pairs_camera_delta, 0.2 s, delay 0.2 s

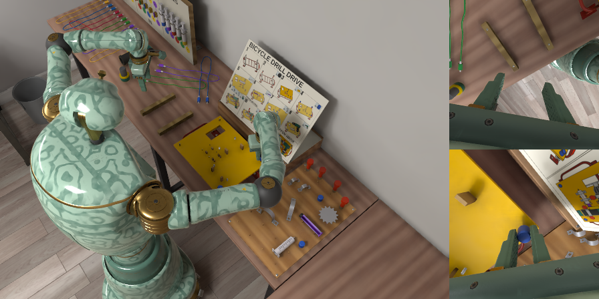R 143 26 1483, 0 56 83, 99 -12 8, 20. L -314 -269 1541, 1 56 83, -11 82 -56, 60. Base. Camera 1349, 0 -56 -83

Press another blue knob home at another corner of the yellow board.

R: position x=+0 y=+6 z=+7 grip=-20 | L: position x=+0 y=+0 z=+0 | base forward=+0 left=+0 turn_left=+0.0
